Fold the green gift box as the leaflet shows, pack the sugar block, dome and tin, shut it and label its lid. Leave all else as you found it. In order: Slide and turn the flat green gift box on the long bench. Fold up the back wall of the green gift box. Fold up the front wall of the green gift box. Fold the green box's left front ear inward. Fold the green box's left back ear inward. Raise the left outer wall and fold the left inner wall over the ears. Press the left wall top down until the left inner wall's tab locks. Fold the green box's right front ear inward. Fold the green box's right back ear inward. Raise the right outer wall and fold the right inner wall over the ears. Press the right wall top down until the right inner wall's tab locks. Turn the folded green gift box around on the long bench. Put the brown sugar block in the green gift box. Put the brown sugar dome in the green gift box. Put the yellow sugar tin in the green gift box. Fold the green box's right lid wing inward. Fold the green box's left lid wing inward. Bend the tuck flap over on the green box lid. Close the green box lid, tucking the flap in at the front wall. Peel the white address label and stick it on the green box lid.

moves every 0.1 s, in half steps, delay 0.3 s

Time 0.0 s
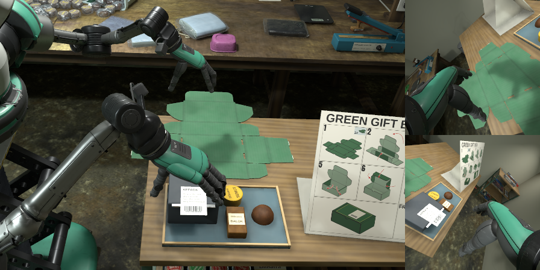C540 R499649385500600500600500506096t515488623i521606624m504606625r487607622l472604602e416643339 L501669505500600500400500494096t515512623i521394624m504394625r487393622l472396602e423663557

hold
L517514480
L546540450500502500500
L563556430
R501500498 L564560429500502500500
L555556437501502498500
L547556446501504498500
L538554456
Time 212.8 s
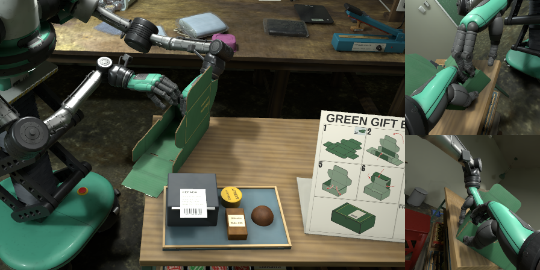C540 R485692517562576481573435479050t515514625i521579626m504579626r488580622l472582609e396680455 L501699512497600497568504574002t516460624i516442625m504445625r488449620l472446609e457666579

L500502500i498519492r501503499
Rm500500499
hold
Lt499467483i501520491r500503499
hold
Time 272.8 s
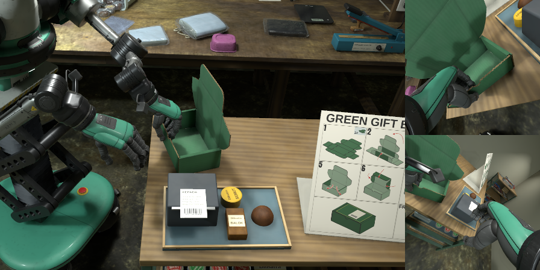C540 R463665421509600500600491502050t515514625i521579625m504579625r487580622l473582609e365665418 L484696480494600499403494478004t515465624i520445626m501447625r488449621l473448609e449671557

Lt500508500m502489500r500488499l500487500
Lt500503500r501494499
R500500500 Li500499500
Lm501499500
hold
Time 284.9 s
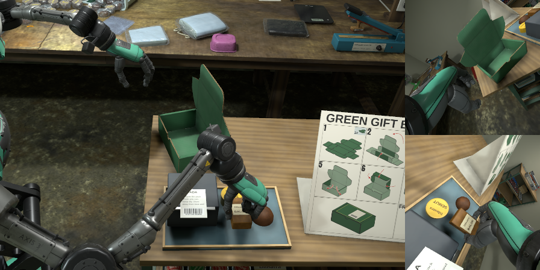C540 R531689405485598484598517512025t515520624i515575625m506544565r490541558l479540553e457667353 L461669508514599501401514494040t515481624i521426625m504426625r488426621l472424609e357639550

R425466562498444499500
R412488580498432499500r500502499
R417494587498428499500
R430498593500426500500
R443500596500426500500
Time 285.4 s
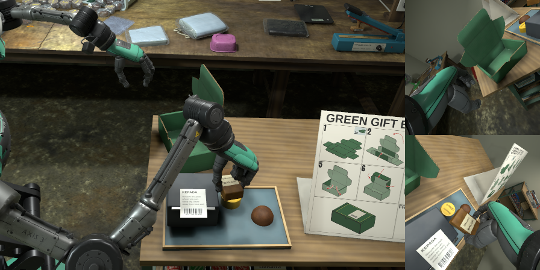C540 R521673413490598480592516537025t515520624i515575625m506545563r490542556l478542551e460662354 L461669508514599501401514494040t515481624i521426625m504426625r488426621l472424609e357639550

R453504603501428498500
R459508605501428498500
R463512606501428498500
R468516607501428498500
R475522611501428498500
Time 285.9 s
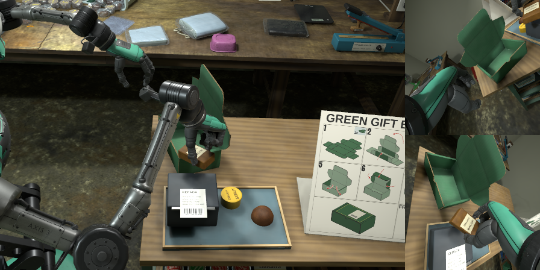C540 R506673438505597478551516585025t515520624i515575625m506545563r490543556l478542551e461664362 L461669508514599501401514494040t515481624i521426625m504426625r488426621l472424609e358639550

R481526613503428500500
R491532617503428500500
R498532612503432497500
R501522572503456497500
R500508527
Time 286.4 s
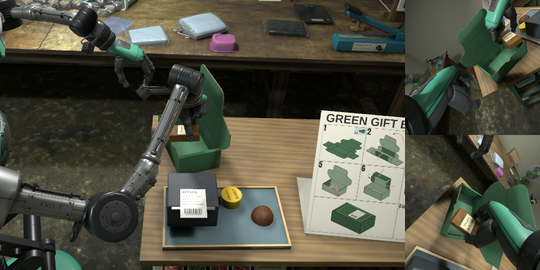C540 R500678466517598487489515598025t515520624i515575625m506545563r490543556l478542551e462662380 L460669508514599501401514494040t515481624i521426625m504426625r488426621l472424609e358639550

hold
hold
R500500500500500500500
hold
R499506502501498498500
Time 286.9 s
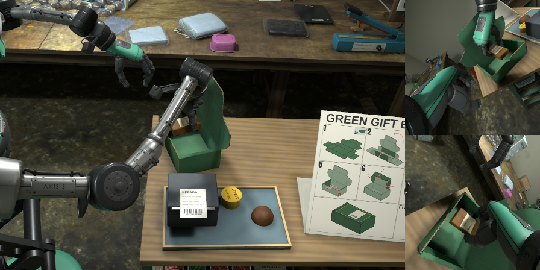C540 R500682479521598493464514592025t515520624i515575625m506545563r490543556l478542551e461657394 L461668508514599501401514494040t515481624i521426625m504426625r488426621l472424609e358639550

R497520503501496496500
R497538503
R500548503500498497500
R503554503
R506556502t501519496
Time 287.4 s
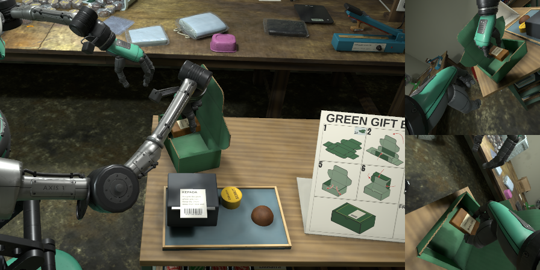C540 R500685480523597494462515592025t515520624i515575625m506545563r490543556l478542551e461658394 L460669508514599501401514494040t515481624i521426625m504426625r488426621l472424609e357639550

R506548502
R503538500
R500526500
R500520500
R500512500
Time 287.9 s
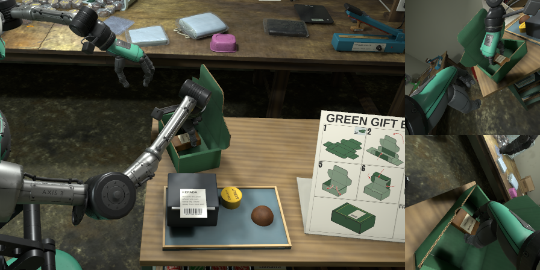C540 R501698480523597494462515591025t515520624i515575625m506545563r490543556l478542551e459663393 L461669508514599501401514494040t515481624i521426625m504426625r488426621l472424609e357639550

R500506500
hold
hold
Rt500514497i502484497
Rt500505499i501495499
